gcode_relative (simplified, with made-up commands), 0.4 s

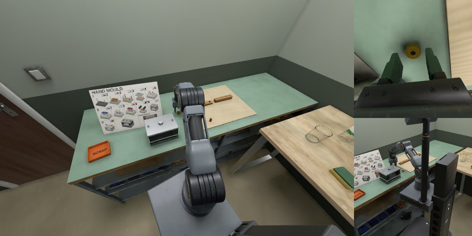R 600 -199 44, 0 1 -100, -35 -94 -1, 46. Base. Head -28 48. Camera 10 129 696, 59 -31 -74, -47 -88 0

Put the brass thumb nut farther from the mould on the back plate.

G91 G1 X-0.1 Y-0.2 Z-4.8 A0.0 B0.0 C-0.3 S46.3
